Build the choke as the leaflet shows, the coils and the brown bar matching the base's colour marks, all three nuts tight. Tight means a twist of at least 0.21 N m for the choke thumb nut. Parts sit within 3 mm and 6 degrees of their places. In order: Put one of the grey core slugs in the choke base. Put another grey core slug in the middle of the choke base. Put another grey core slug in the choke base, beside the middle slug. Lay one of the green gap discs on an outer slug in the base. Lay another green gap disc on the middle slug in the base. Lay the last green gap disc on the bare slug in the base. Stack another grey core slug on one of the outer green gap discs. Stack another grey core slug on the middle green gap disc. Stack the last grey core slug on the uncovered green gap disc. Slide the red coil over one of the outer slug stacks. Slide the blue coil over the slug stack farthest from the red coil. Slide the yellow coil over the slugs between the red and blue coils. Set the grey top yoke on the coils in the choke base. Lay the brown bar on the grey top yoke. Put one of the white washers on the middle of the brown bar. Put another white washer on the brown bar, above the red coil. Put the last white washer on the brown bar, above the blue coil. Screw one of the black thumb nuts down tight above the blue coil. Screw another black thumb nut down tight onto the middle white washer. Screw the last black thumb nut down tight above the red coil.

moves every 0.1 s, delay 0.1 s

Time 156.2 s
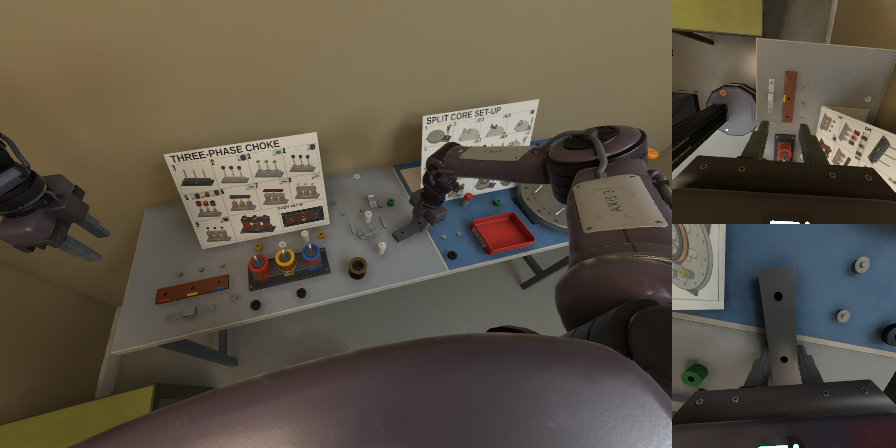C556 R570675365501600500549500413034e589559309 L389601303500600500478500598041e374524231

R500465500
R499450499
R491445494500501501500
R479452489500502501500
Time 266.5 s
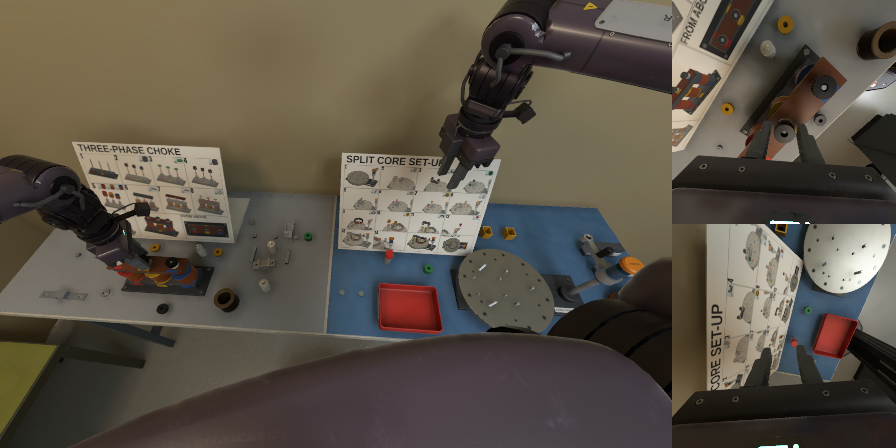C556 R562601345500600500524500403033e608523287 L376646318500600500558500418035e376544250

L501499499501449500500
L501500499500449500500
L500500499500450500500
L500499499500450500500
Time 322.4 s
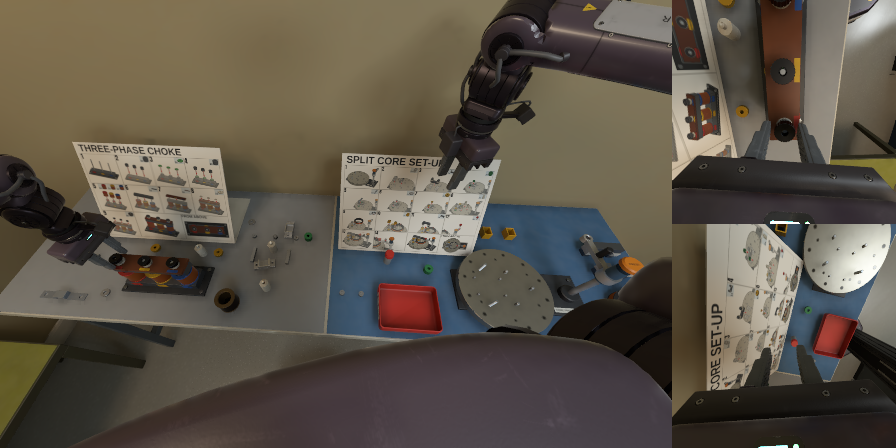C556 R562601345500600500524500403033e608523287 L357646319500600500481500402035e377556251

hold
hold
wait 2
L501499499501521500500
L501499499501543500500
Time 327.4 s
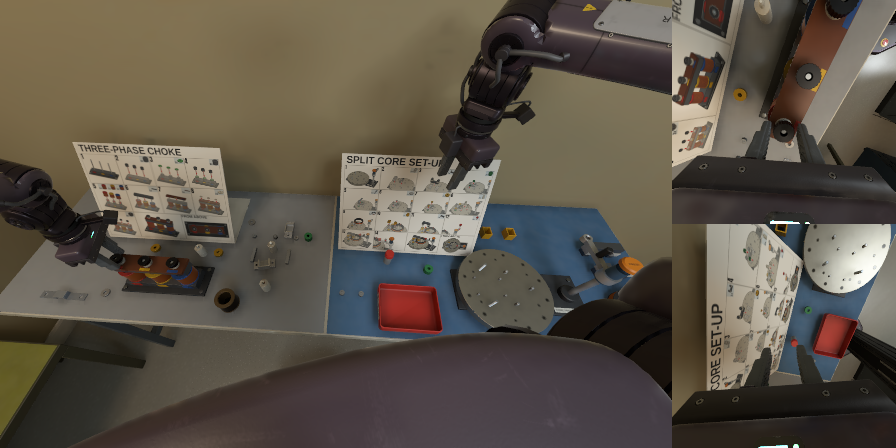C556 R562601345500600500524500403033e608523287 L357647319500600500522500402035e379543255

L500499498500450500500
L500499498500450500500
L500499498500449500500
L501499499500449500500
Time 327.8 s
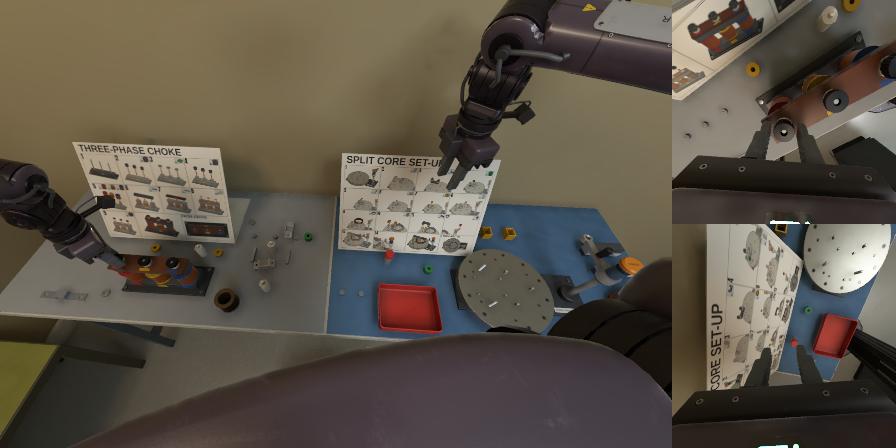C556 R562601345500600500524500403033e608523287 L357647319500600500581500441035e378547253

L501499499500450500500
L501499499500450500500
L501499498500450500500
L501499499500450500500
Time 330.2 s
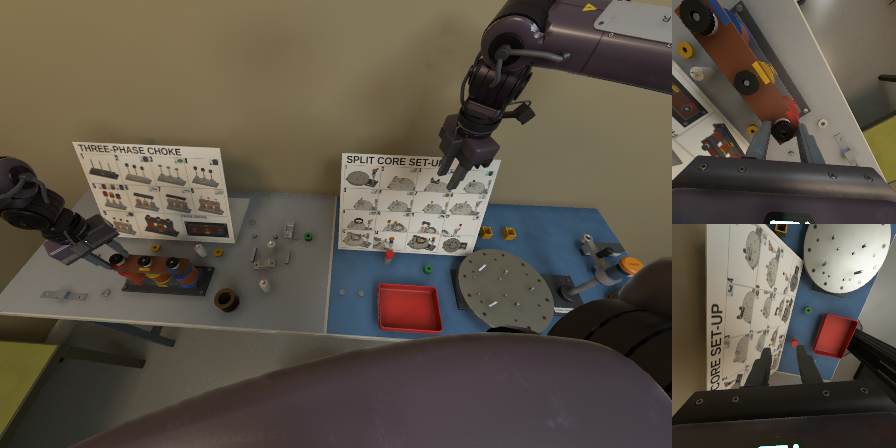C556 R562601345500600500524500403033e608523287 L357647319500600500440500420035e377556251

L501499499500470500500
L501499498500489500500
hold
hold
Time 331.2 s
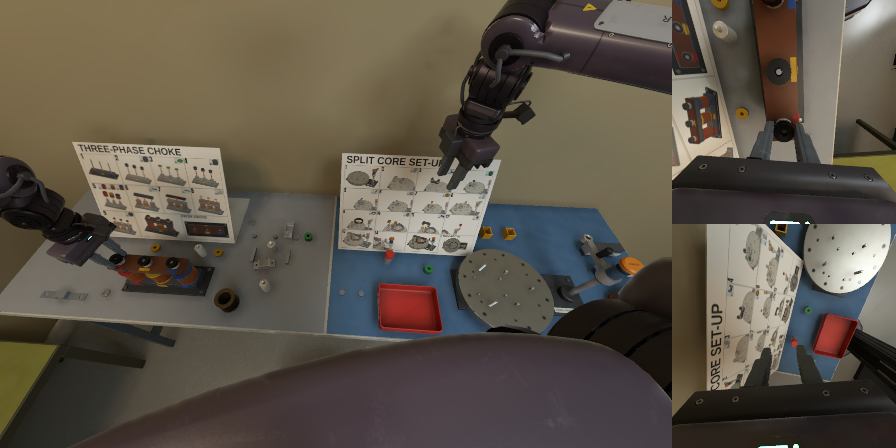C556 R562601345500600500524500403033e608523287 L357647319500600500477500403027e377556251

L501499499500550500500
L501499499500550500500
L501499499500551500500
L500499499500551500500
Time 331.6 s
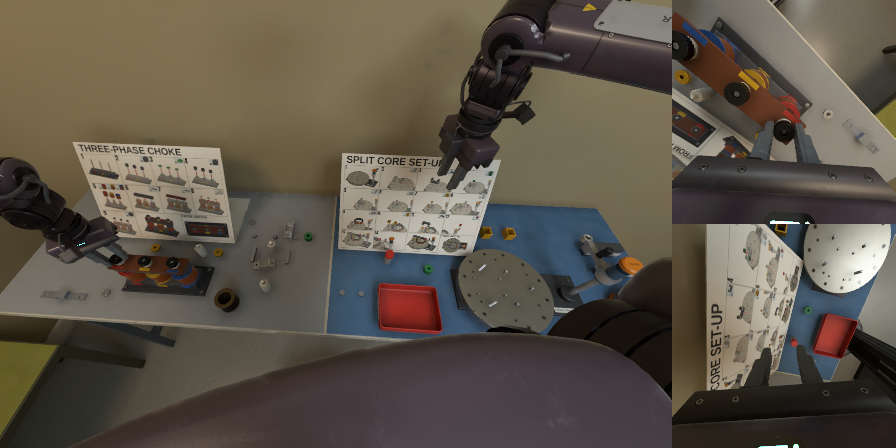C556 R562601345500600500524500403033e608523287 L357647319500600500411500454027e377554251

L500499498500550500500e503492506
L500499498500550500500
L501499499500551500500
L501499499500551500500
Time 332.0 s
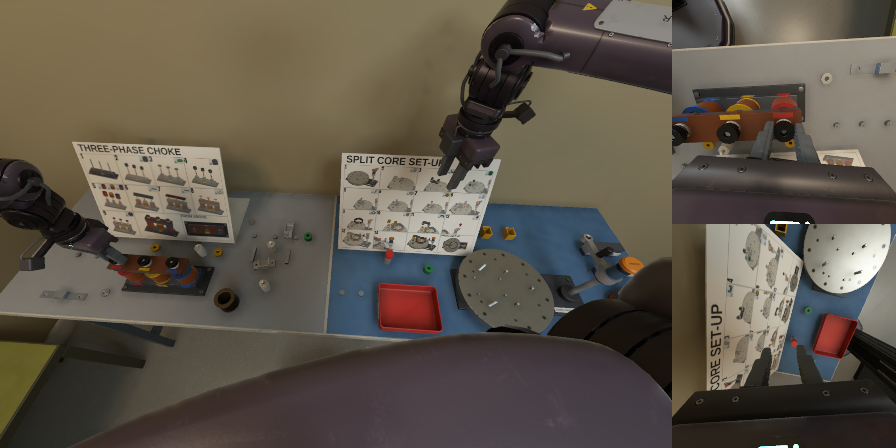C556 R562601345500600500524500403033e608523287 L357646319500600500405500530027e377550252

L501499499500551500500
L500499499500550500500e504492508
L500499498500550500500
L500499498500551500500e502497505
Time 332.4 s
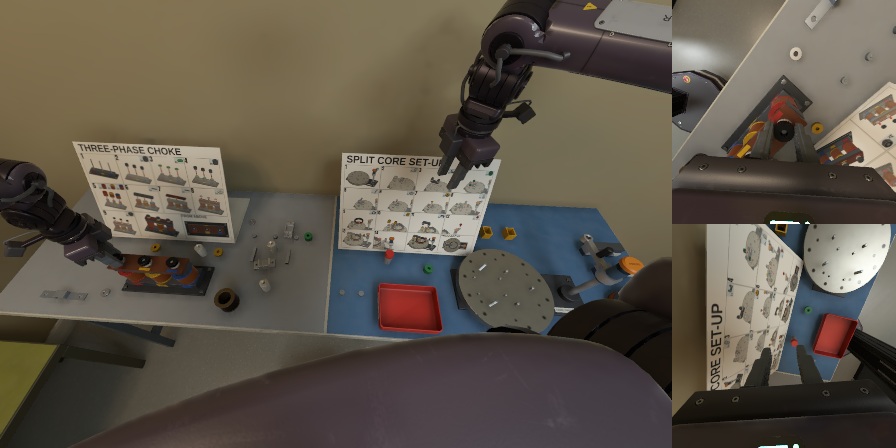C556 R562601345500600500524500403033e608523287 L357647319500600500445500584027e378547253

L500499499500550500500e501503504
L500499499500550500500
L500499499500551500500e501502505
L500499499500551500500
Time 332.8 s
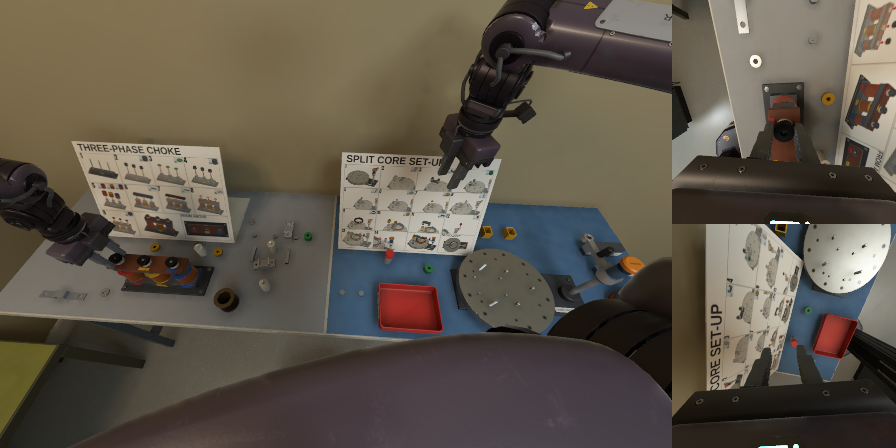C556 R562600345500600500524500403033e608523287 L357646319500600500530500595027e378545253

L500499499500550500500e501501504
L500499499501550500500
L500499499501551500500e501501503
L500499499501550500500e502503503
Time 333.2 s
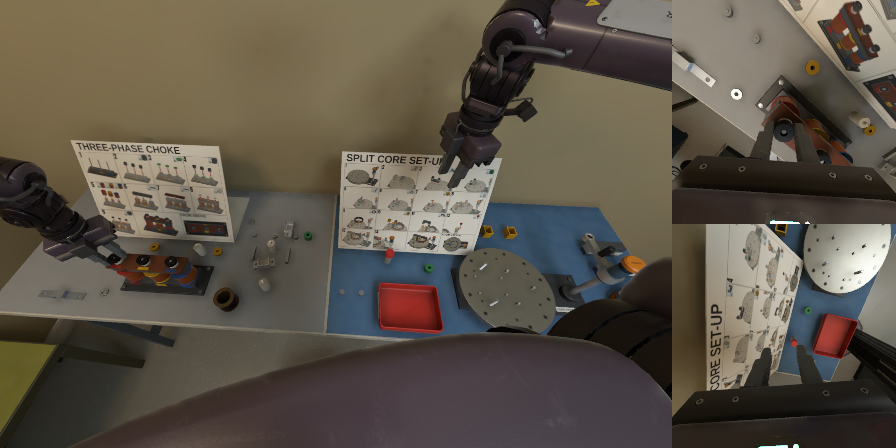C556 R562599345500600500524500403033e608522287 L357645319500600500588500547027e378545253

L500499499501550500500
L500499499500551500500e501503504
L501499499500551500500
L500499499500550500500e501501504
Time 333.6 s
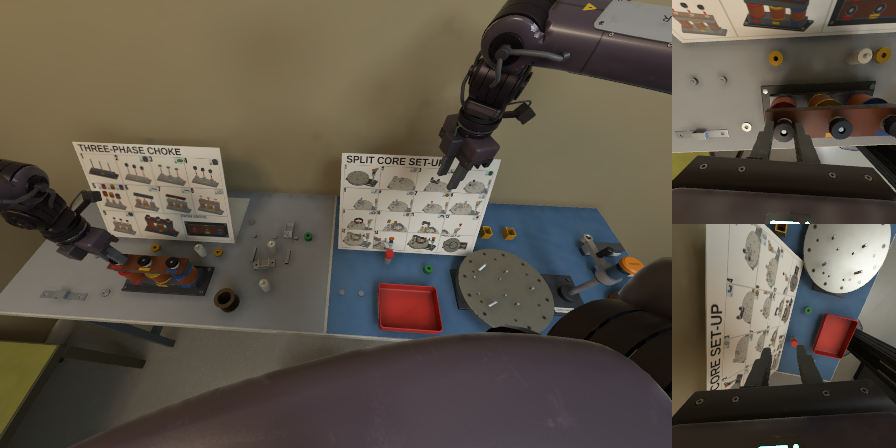C556 R562601345500600500524500403033e608523287 L357647319500600500598500480027e378546254

L500499499500551500500
L500499499500551500500
L500499499500547500510
L500499499500529500508
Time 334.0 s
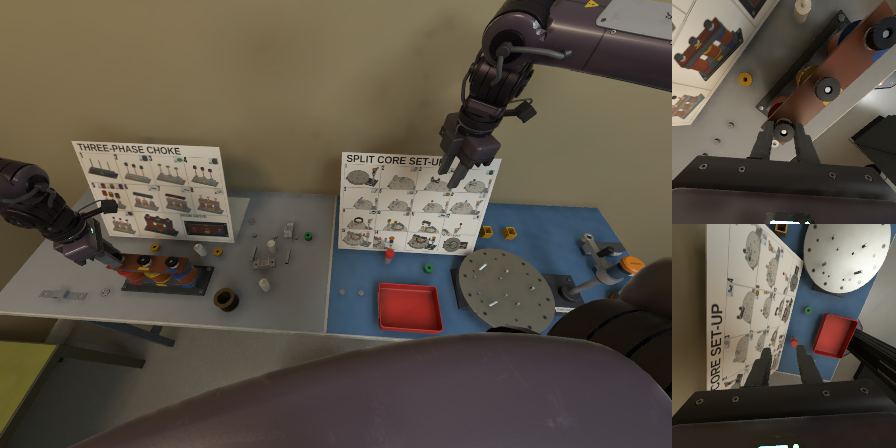C556 R562600345500600500524500403033e608522287 L357646319500600500547500412027e378544254

L500499498500511500500
hold
hold
hold
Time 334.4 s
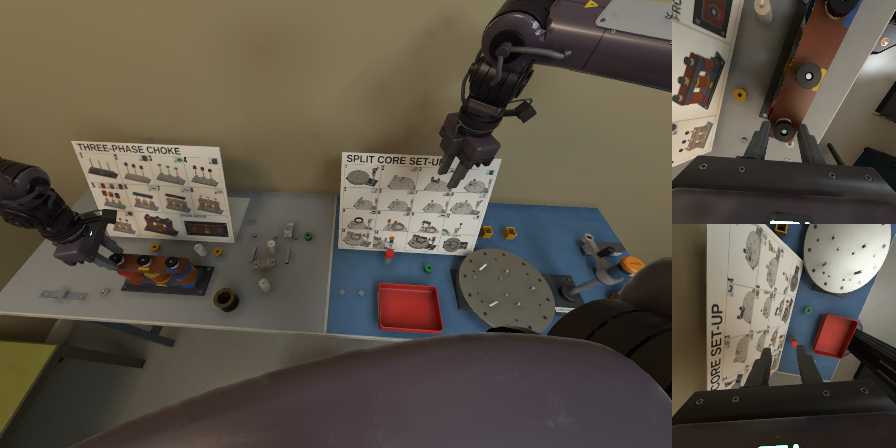C556 R562600345500600500524500403033e608522287 L357646319500600500522500402037e379543254

hold
L501499499
hold
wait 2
L501499498501478500500
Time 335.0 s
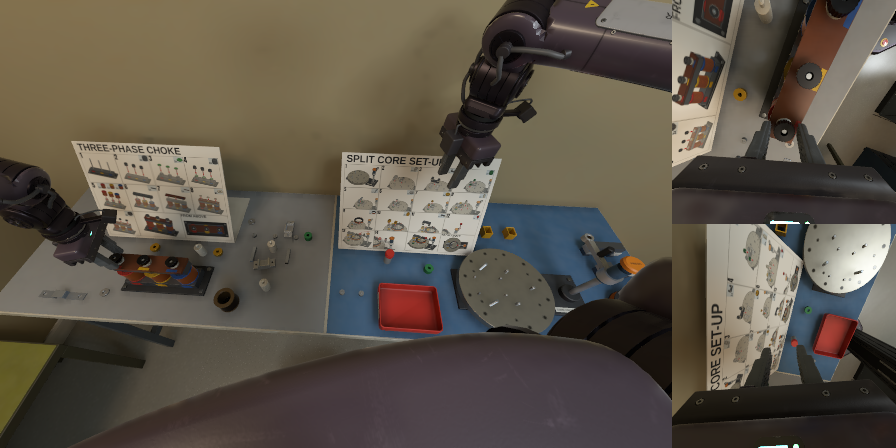C556 R562600345500600500524500403033e608522287 L357646319500600500522500402035e379543254

L501499498500457500500
L500499498500450500500
L501500499500450500500
L501500499500450500500
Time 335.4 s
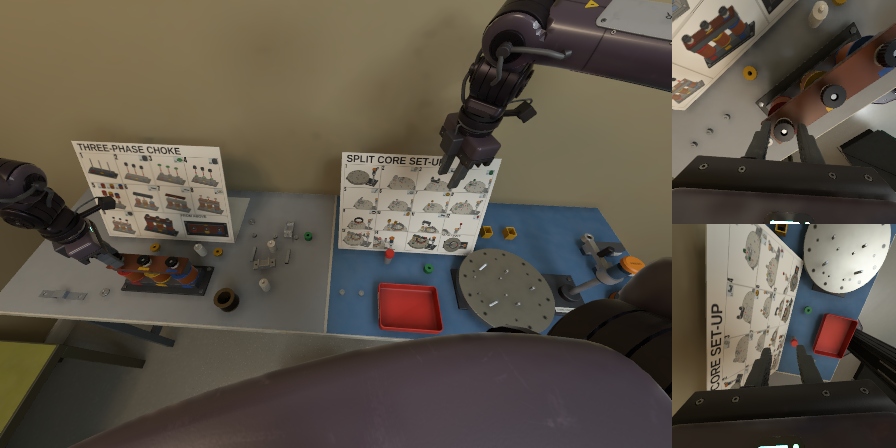C556 R562600345500600500524500403033e608522287 L357646319500600500575500433035e378545253

L501499499500450500500
L501499498500450500500
L501499498500450500500
L500499499500450500500
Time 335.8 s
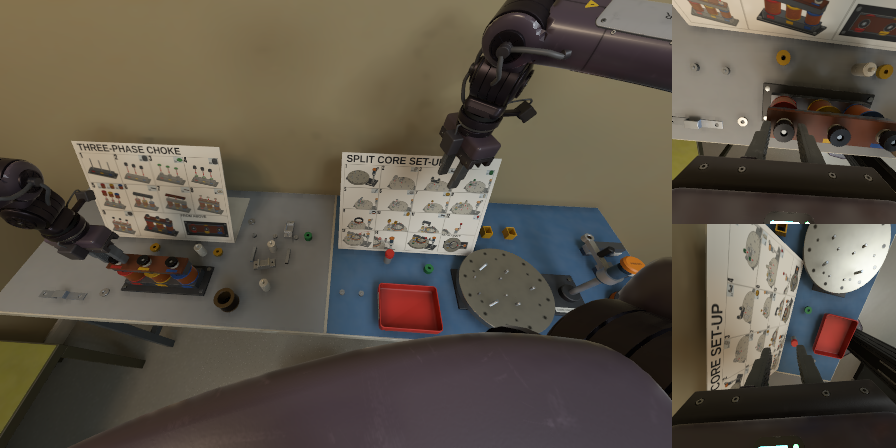C556 R562600345500600500524500403033e608522287 L357646319500600500600500505035e377549252

L500499499500450500500
L501499499500450500500e503503503
L501499499500450500500
L501499499500450500500
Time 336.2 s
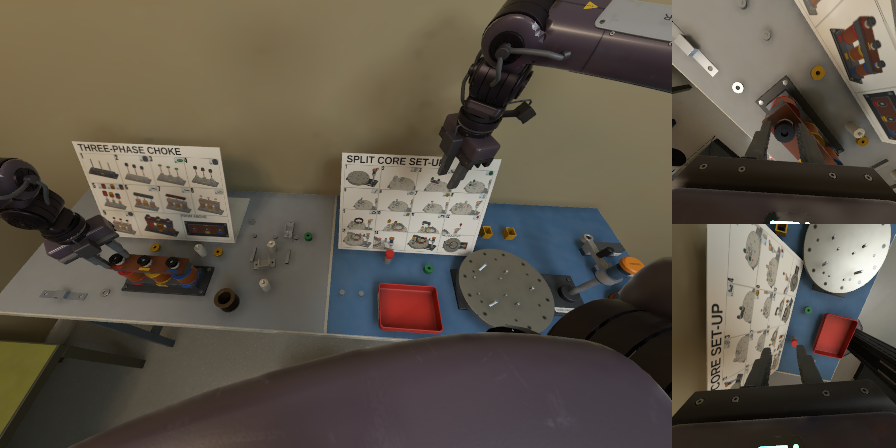C556 R562601345500600500524500403033e608523287 L357647319500600500568500574035e377553251

L501500498500450500500
L501499499500451500500
L501499498500450500500e502500504
L501499498500450500500
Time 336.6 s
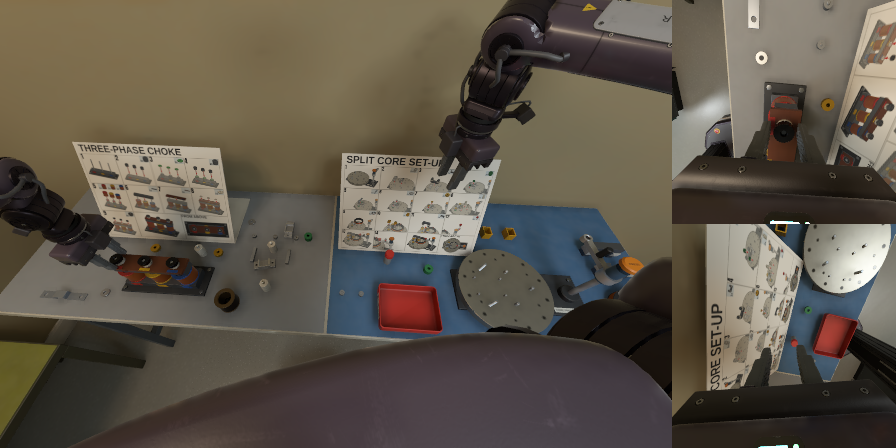C556 R562601345500600500524500403033e608523287 L357647319500600500507500600035e377556251

L501499499500450500500e503500504
L501500498500450500500
L501499499500450500500e502501506
L500499498500450500500
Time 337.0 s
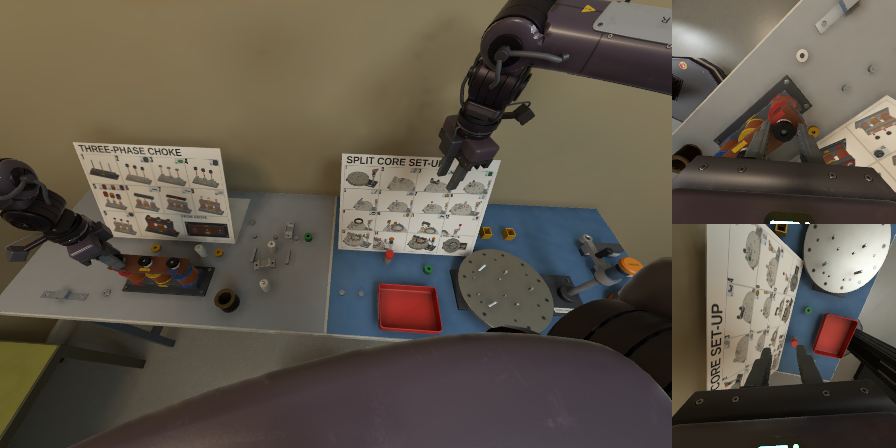C556 R562601345500600500524500403033e608523287 L357647319500600500428500569035e377556251

L501498499500450500500e502502506
L501499498500450499500e502499507
L501499499500450500500
L501499499500450500500e503500504
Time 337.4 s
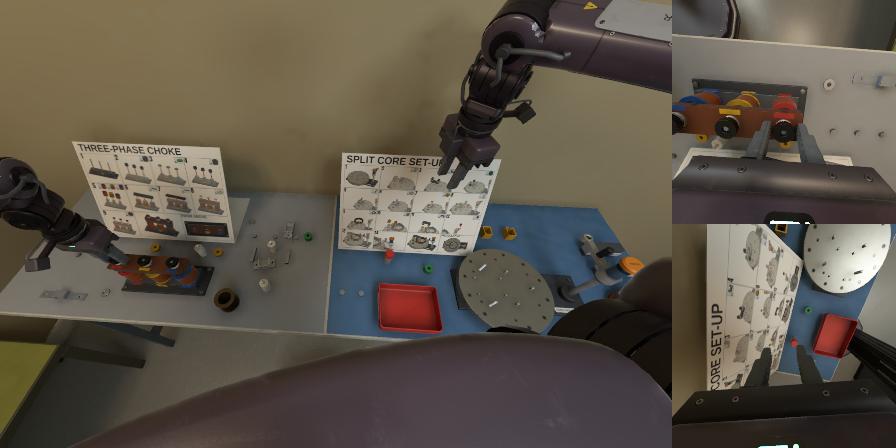C556 R562600345500600500524500403033e608523287 L357647319500600500400500509035e377555251

L501500499500453500477
L501499499500471500500
L501499498500490500500
hold
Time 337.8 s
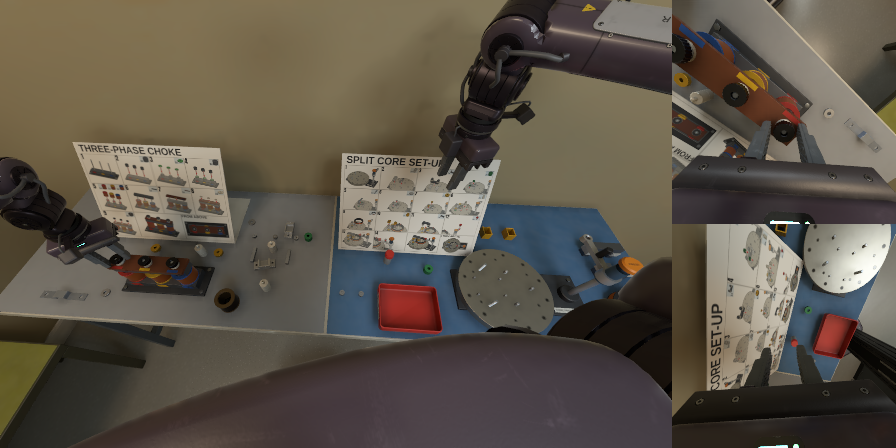C556 R562601345500600500524500403033e608523287 L357647319500600500415500447035e377556251

hold
L501499498500500500500
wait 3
L501499499500521500500
L501499499500543500500
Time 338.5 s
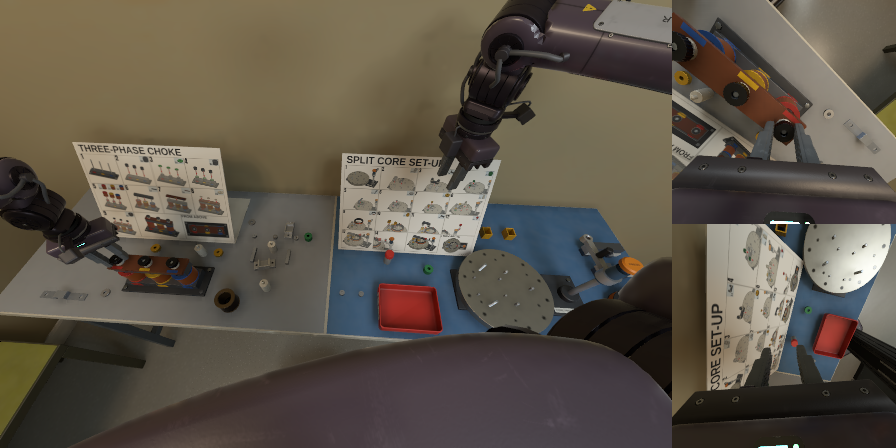C556 R562601345500600500524500403033e608523287 L357647319500600500416500446026e377556251

L501499499500550500500
L501499498500550500500e502493507
L501499498500550500500
L500499498500550500500
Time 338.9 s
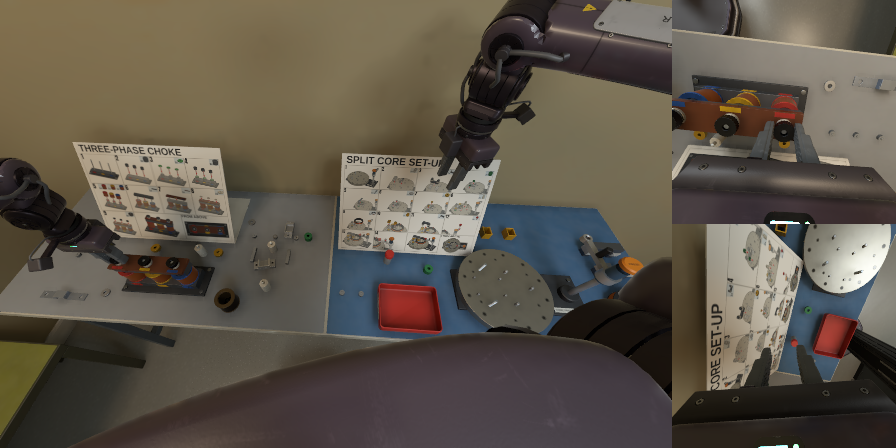C556 R562601345500600500524500403033e608523287 L357647319500600500400500505026e377554252

L500499498500550500500
L500499498500550500500
L500499499500550500500e504491508
L500499499500550500500
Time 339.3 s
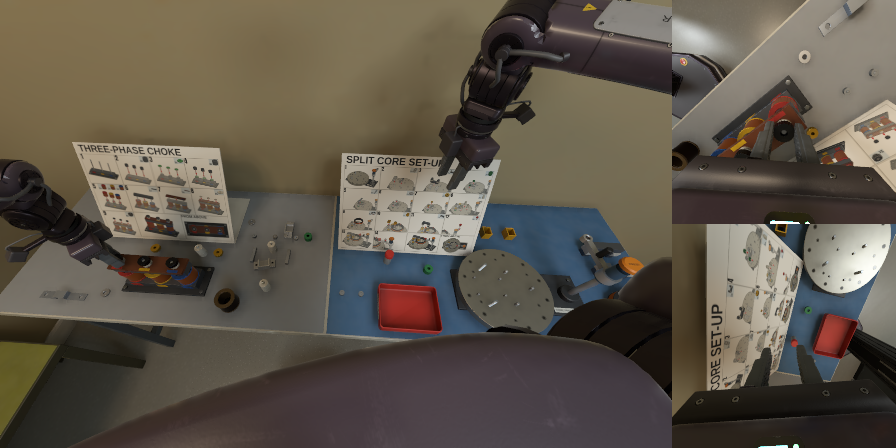C556 R562601345500600500524500403033e608523287 L357647319500600500440500580026e377551252

L500499499500550500500
L500499499500550500500
L500499499500550500500
L500499499500550500500e501499505
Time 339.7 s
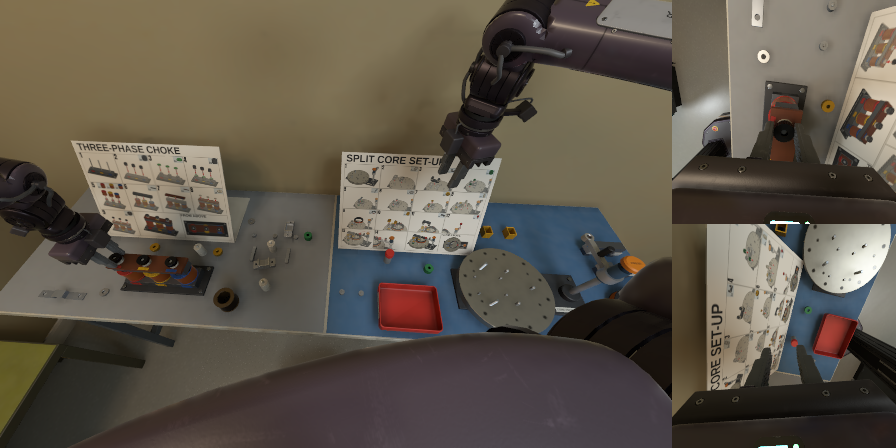C556 R562600345500600500524500403033e608522287 L357646319500600500513500599026e378546253

L500499499501550500500
L500499499501550500500e500504502
L500499499500550500500
L500499499500550500500e501502504
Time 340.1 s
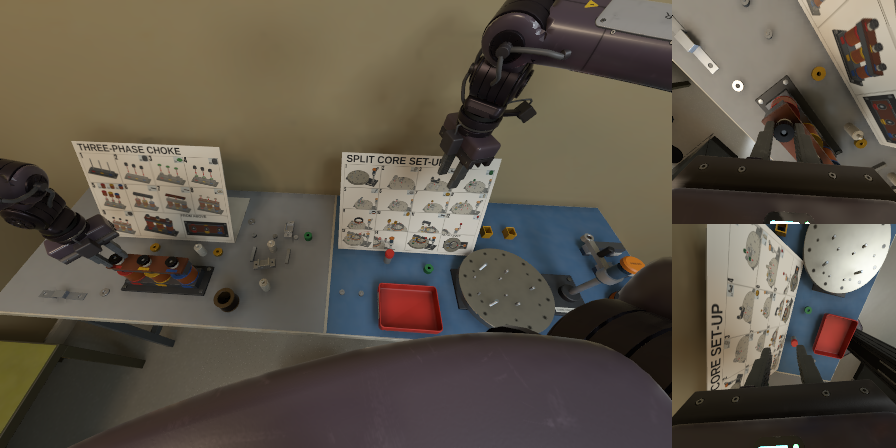C556 R562600345500600500524500403033e608522287 L357647319500600500579500562026e378546253

Re498500503 L500499499501550500500
L500499499501550500500e502501503
L500499499501550500500
L500499499501551500500e500502502
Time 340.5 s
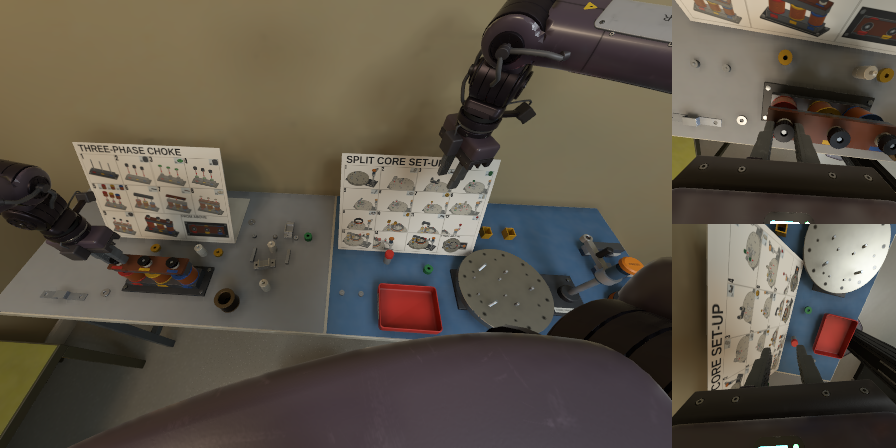C556 R562601345500600500524500403033e608523287 L357647319500600500599500489026e378546254

L500499499500551500500e501505504
L500499499500550500500
L501499499500550500500
L501499499500547500510
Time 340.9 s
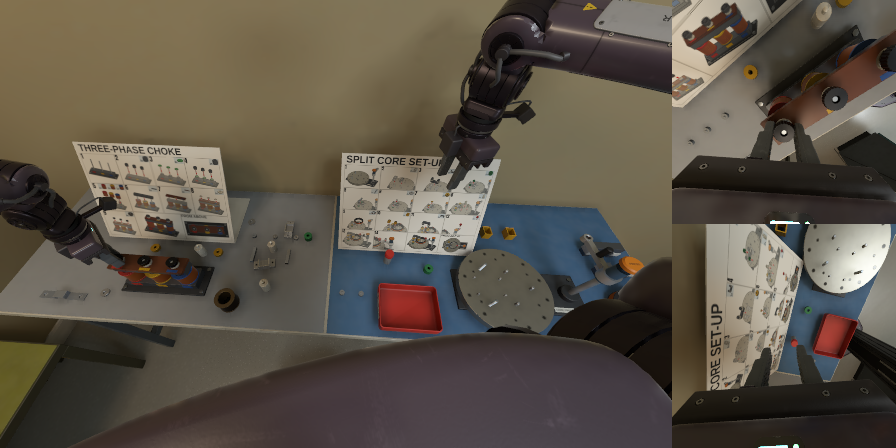C556 R562601345500600500524500403033e608523287 L357647319500600500570500429026e378546254

L500499499500530500509
hold
L500499498500502500500
L501499498
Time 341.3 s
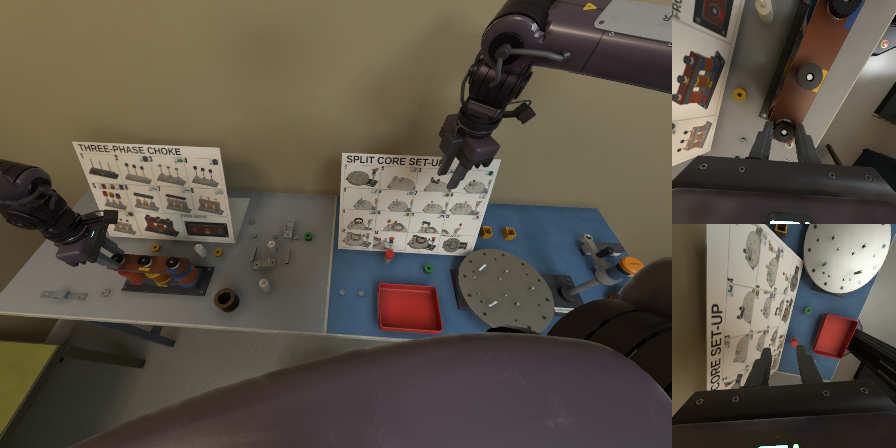C556 R562601345500600500524500403033e608523287 L357647319500600500523500403029e378544254

hold
hold
hold
hold
L501499498500482500500
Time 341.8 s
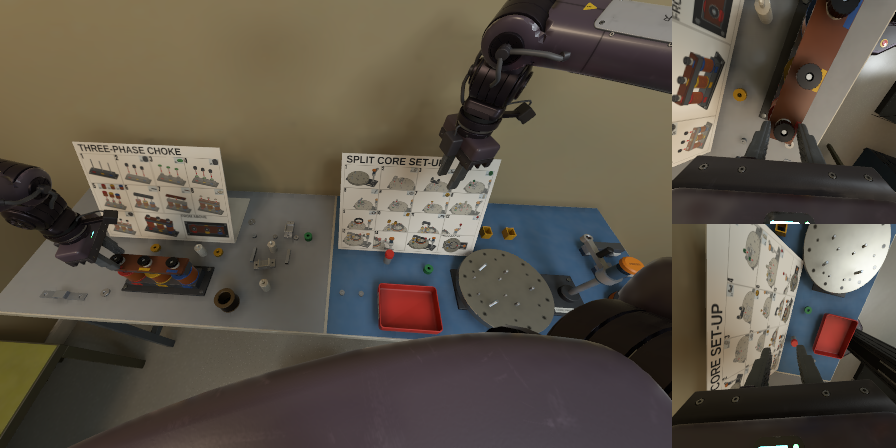C556 R562601345500600500524500403033e608523287 L357647319500600500522500402035e378544254

L500499498500464500500
L500500499500459500500
L501500499500459500500
L501499499500458500500
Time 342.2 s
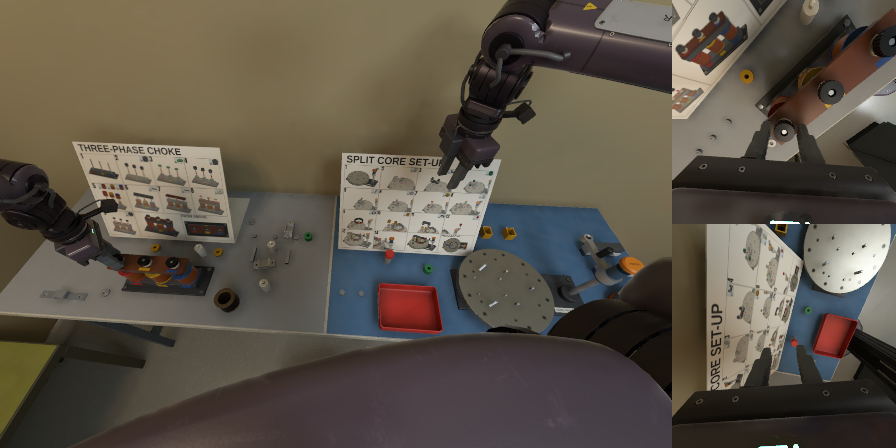C556 R562601345500600500524500403033e608523287 L357647319501600500567500426035e378547254

L501499498500458501500
L501499498500459500500
L501499499500462500477
L500499498500476500500
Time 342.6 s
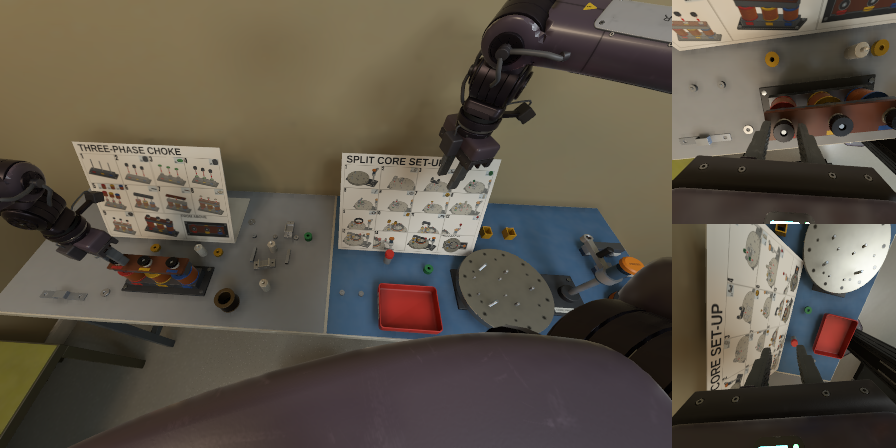C556 R562601345500600500524500403033e608523287 L357647319501600500598499481035e377550252

L501499499501491500500
hold
L501499499
hold
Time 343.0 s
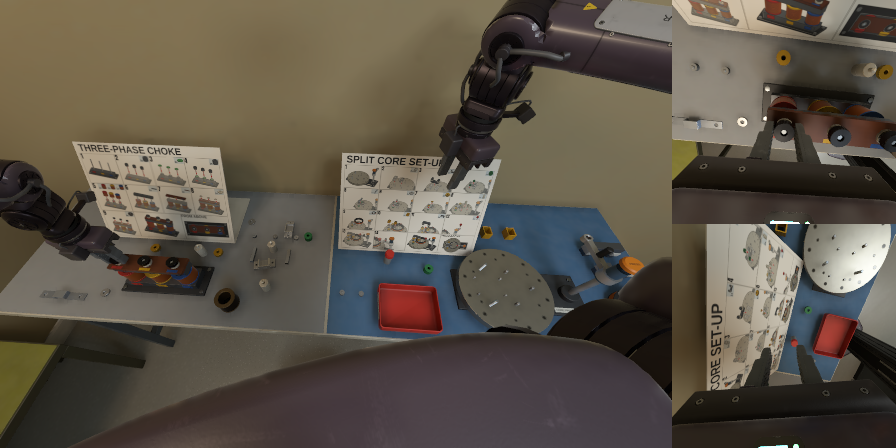C556 R562601345500600500524500403033e608523287 L357647319500600500600500496027e377551252

hold
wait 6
L501499500500517500500
L501499500500531500500
L501499499500522500500
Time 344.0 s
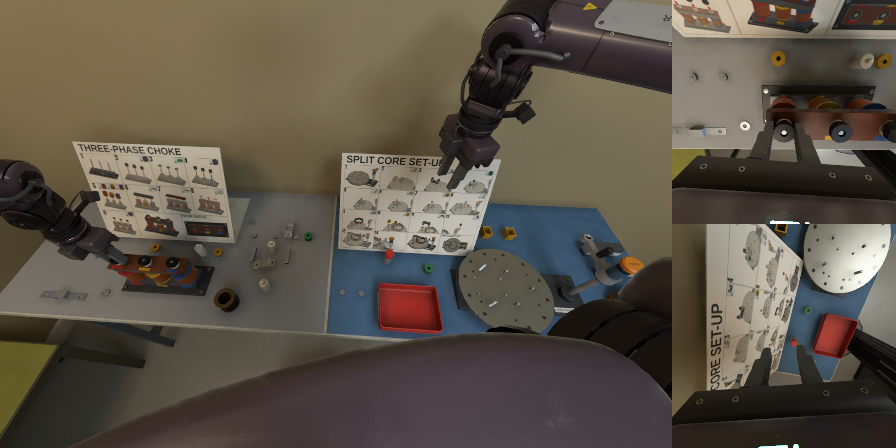C556 R562601345500600500524500403033e608523287 L357647319500600500598500479027e377550252

L501499498500508500500
hold
hold
hold
hold
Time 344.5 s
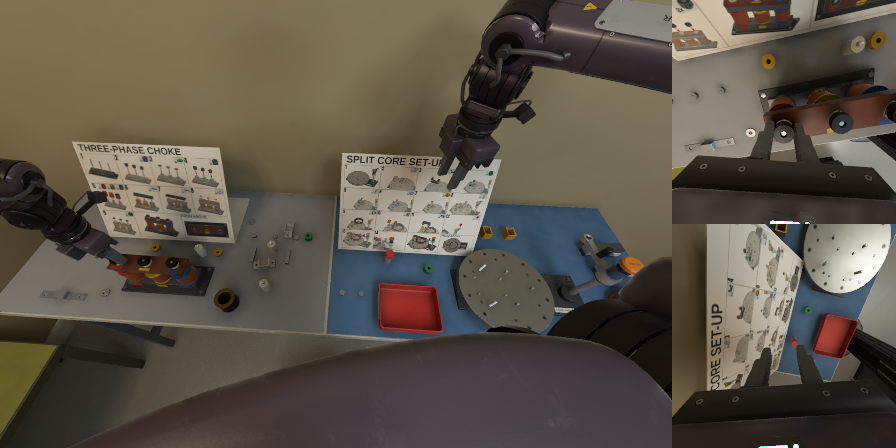C556 R562601345500600500524500403033e608523287 L357647319500600500594500466026e377550252

L500499497
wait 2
L500499497500518500500
L500499497500537500500
L500499497500543501500
L500499498500544501500
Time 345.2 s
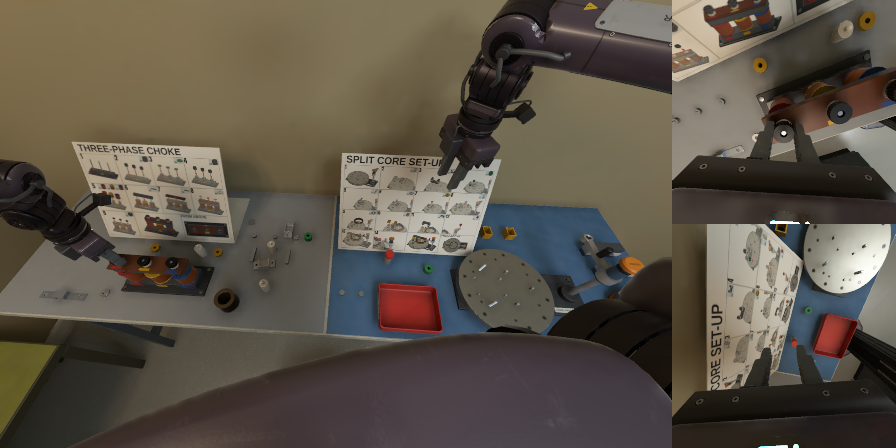C556 R562601344500600500524500403033e608523287 L357647319501600500586500449026e377549252

L501499498500545500500
L502499499500542500500e505492508
L502499498500526500500
hold
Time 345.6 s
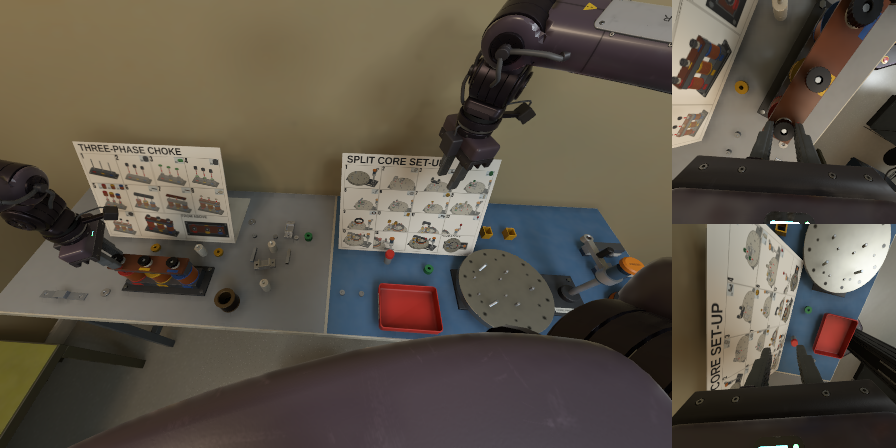C556 R562601345500600500524500403033e608523287 L357647319500600500537500407027e378545253

hold
hold
L502499498500501500510
hold
hold
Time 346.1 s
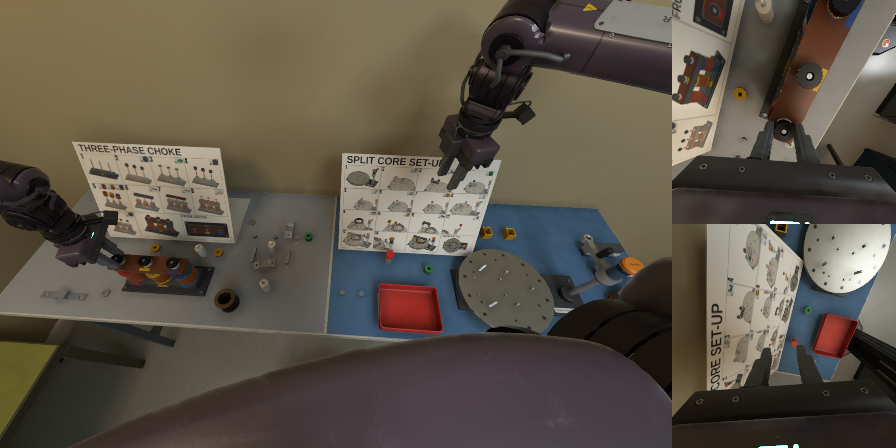C556 R562601344500600500524500403033e608523287 L357647319500600500523500403027e378545253

hold
L501498499
hold
hold
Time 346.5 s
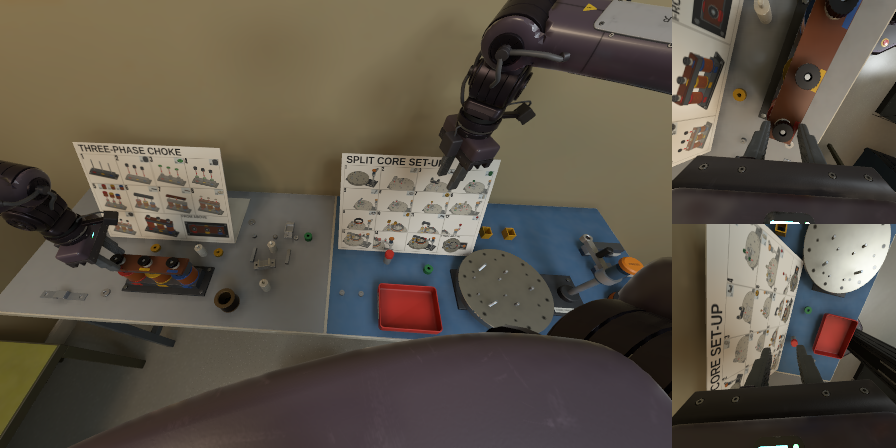C556 R562601345500600500524500403033e608523287 L357647319500600500522500402037e378545253

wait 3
L501499499
hold
hold
L500489499
L500477499
L501465499
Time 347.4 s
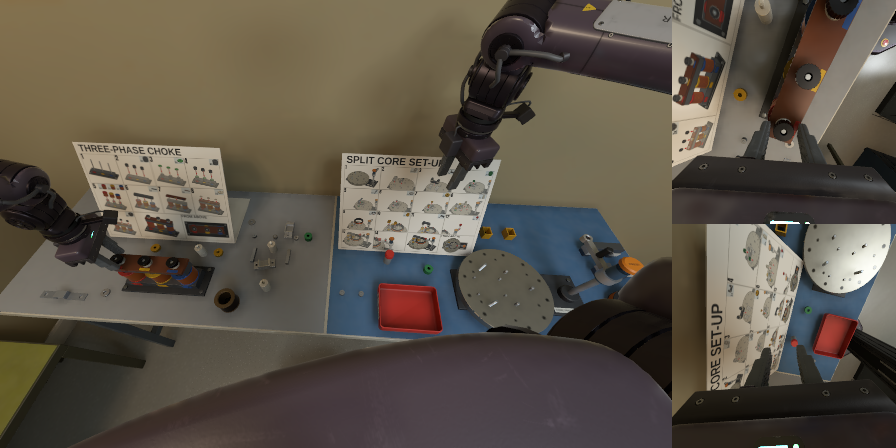C556 R562601345500600500524500403033e608523287 L357645319500600500522500402037e378544253

L501456498500500500540
L501452498500500500540
L501454498499500500540
L501464499499500500540
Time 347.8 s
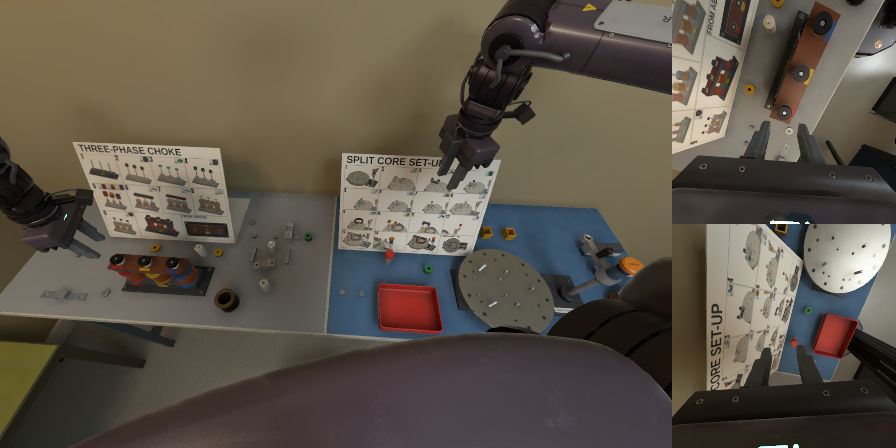C556 R562601345500600500524500403033e608523287 L357630319500600501522501402037e377536249

L501476499500500500540
L500488499500500500529
hold
hold
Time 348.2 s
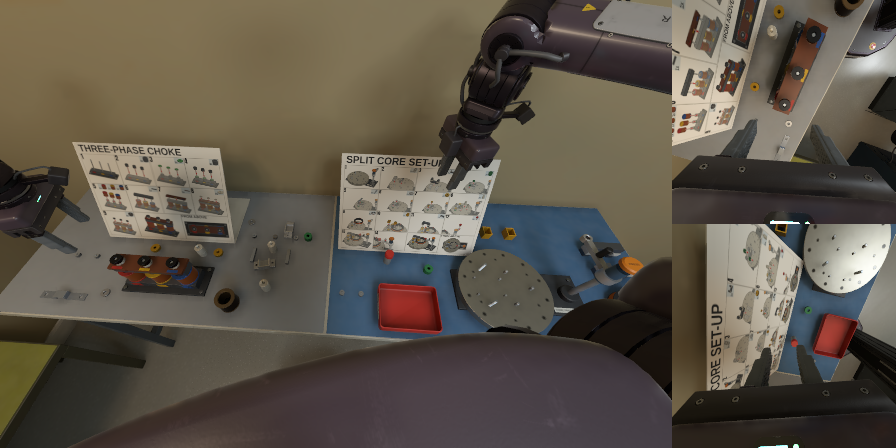C556 R562601345500600500524500403033e608523287 L357616319500600501522501402077e377532248

hold
L501499498
hold
hold
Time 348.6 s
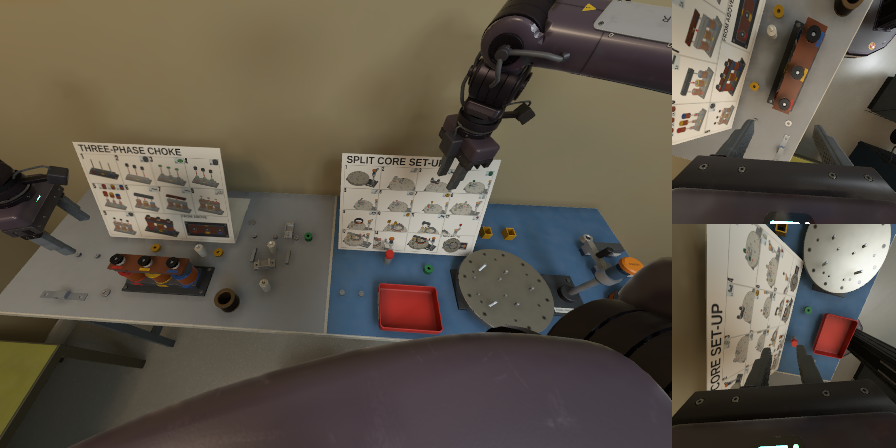C556 R562601345500600500524500403033e608523287 L357616319500600500522500402080e378532249

hold
hold
hold
hold
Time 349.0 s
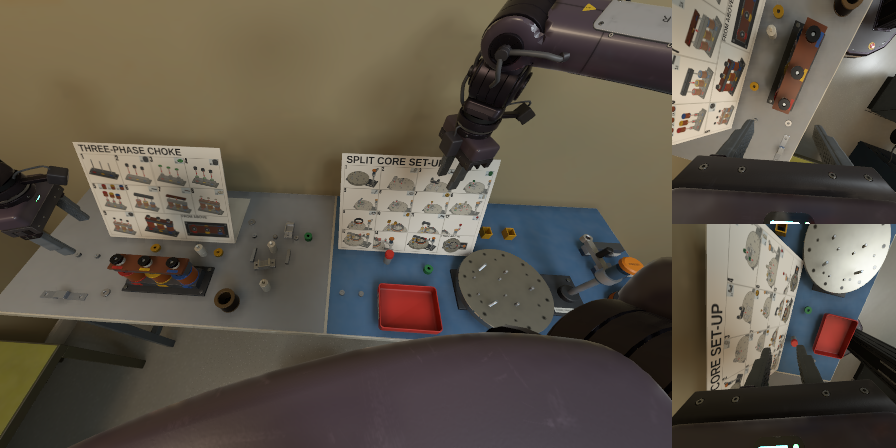C556 R562601345500600500524500403033e608523287 L357616319500600500522500402080e378532249

hold
hold
hold
hold
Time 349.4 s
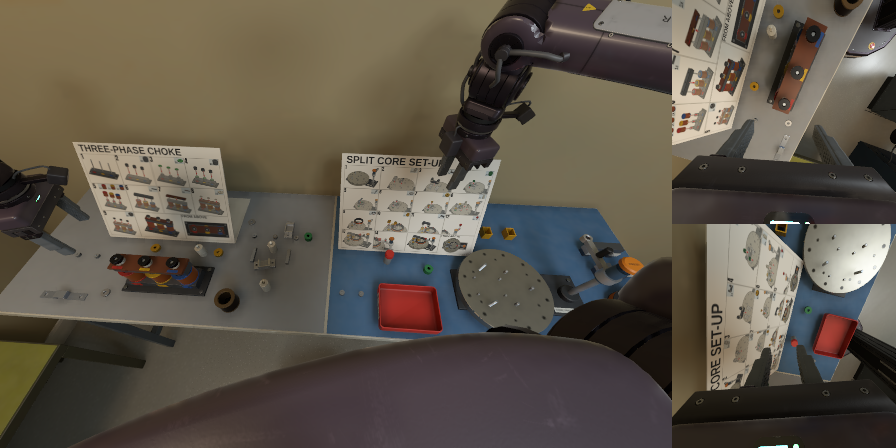C556 R562601345500600500524500403033e608523287 L357616319500600500522500402080e378532249

done
